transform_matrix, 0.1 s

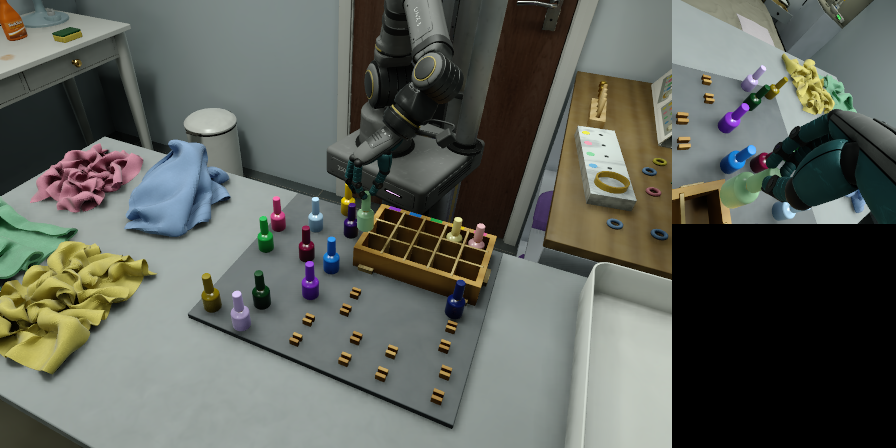R 394 197 958, 1 0 -100, 83 -56 1, 6, tips 13 32 104, 20 49 105, 4 51 105. Base. Camera 948 589 1439, -59 -50 -64, -65 76 1
matrix: 0.561 0.828 0.009 0.394 0.828 -0.561 0.003 0.197 0.008 0.006 -1.000 0.958; gripper: 0.006; thumb: 0.013 0.032 0.104; index: 0.020 0.049 0.105; middle: 0.004 0.051 0.105
base: 0.000 0.000 0.000

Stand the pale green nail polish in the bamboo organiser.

matrix: 0.563 0.827 0.001 0.338 0.827 -0.563 0.003 0.234 0.003 -0.001 -1.000 0.953; gripper: 0.000; thumb: 0.013 0.043 0.100; index: 0.019 0.044 0.103; middle: 0.005 0.044 0.102
